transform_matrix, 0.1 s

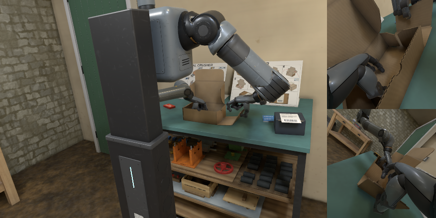R 473 -204 58, 4 40 -91, 5 91 40, 30, tips 17 14 108, 27 77 109, 6 44 75, -13 40 67. L 492 16 18, 0 0 -100, -84 54 0, 27, tips 15 -15 123, 26 -73 124, 6 -44 66, -13 -42 58. Base. Camera -665 -506 482, 79 53 -30, 53 -84 -10
right matrix: -0.998 0.048 0.039 0.473 0.060 0.914 0.402 -0.204 -0.016 0.404 -0.915 0.058; gripper: 0.030; thumb: 0.017 0.014 0.108; index: 0.027 0.077 0.109; middle: 0.006 0.044 0.075; ring: -0.013 0.040 0.067
left matrix: -0.538 -0.843 -0.002 0.492 -0.843 0.538 0.001 0.016 0.000 0.002 -1.000 0.018; gripper: 0.027; thumb: 0.015 -0.015 0.123; index: 0.026 -0.073 0.124; middle: 0.006 -0.044 0.066; ring: -0.013 -0.042 0.058
base: 0.000 0.000 0.000

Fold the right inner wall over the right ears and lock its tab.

right matrix: -0.998 0.050 0.035 0.476 0.060 0.915 0.399 -0.202 -0.012 0.401 -0.916 0.054; gripper: 0.029; middle: 0.006 0.043 0.075
left matrix: -0.538 -0.843 -0.010 0.489 -0.843 0.537 0.010 0.020 -0.003 0.014 -1.000 -0.002; gripper: 0.012; thumb: 0.017 -0.025 0.122; index: 0.026 -0.069 0.124; ring: -0.013 -0.042 0.059
